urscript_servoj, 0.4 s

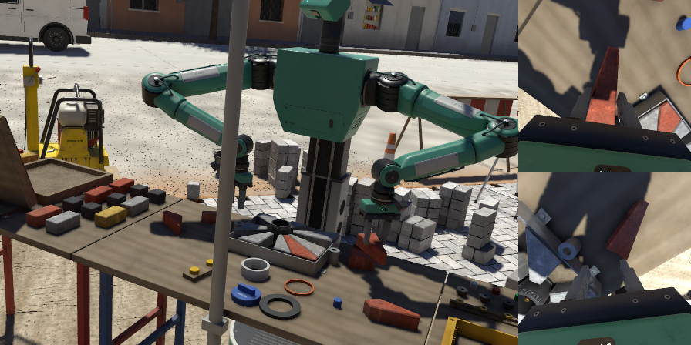R joints 76 44 -119 131 -125 69 -56, 345 -169 88, 0 0 -100, -46 -89 0, 49. L joints 67 70 -94 121 -112 72 92, 439 346 129, 1 0 -100, 61 -79 0, 42. Torso joints 810. Base. Camera 1891 610 748, -87 -39 -30, -44 89 9
servoj([1.3308, 0.7595, -2.0745, 2.2799, -2.1804, 1.2070, -0.9859]) # right
rq_move(140) # right
servoj([1.1689, 1.2195, -1.6401, 2.1098, -1.9474, 1.2619, 1.6080]) # left
rq_move(158) # left
set_torso([0.810])
set_base([0.000, 0.000, 0.0000])

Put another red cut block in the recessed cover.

servoj([1.2710, 0.9451, -2.0177, 2.2520, -2.1855, 1.1795, -0.6428]) # right
servoj([1.1951, 1.1100, -1.6888, 2.1749, -1.9883, 1.2987, 1.0797]) # left
rq_move(182) # left
set_base([0.000, 0.000, -0.0004])
